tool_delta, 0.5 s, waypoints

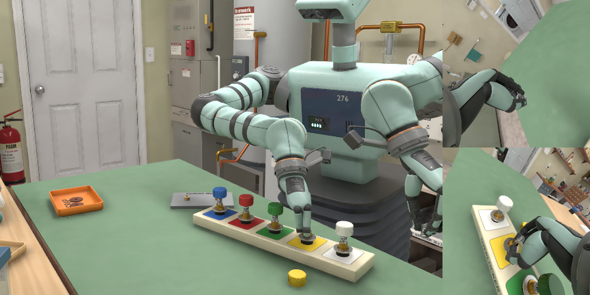R 164 363 783, 17 98 -2, -14 0 -99, 4, tips 15 26 90, 15 48 92, 6 38 53. L 309 272 620, 0 100 0, -55 0 83, 5, tips 13 -29 104, 20 -47 105, 5 -46 105. Base. Camera 1263, 0 23 97, 100 0 0

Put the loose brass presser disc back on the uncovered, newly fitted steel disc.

R500500501500500500507t499494501i499507500m500500500 L500500500500500500495t501492497i499505498m500504498 B500500500
